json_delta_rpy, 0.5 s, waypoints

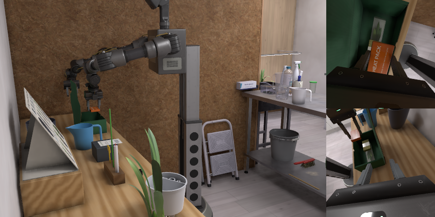R 675 -260 208, -5 80 -60, 100 7 0, 50. L 530 -20 152, 5 -24 -97, -98 -21 0, 57. Base. Camera 500 2040 624, -20 -95 -23, -98 21 -2

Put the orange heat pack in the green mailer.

{"right": {"position": {"x": 0.0, "y": 0.0, "z": -0.9}, "rotation": {"roll": 0.0, "pitch": 0.1, "yaw": 0.0}}, "left": {"position": {"x": 17.6, "y": 5.6, "z": -48.9}, "rotation": {"roll": 0.1, "pitch": 0.2, "yaw": 0.0}, "grip": 0.39}, "base": {"forward": 0.1, "left": 0.0, "turn_left": 0.0}}
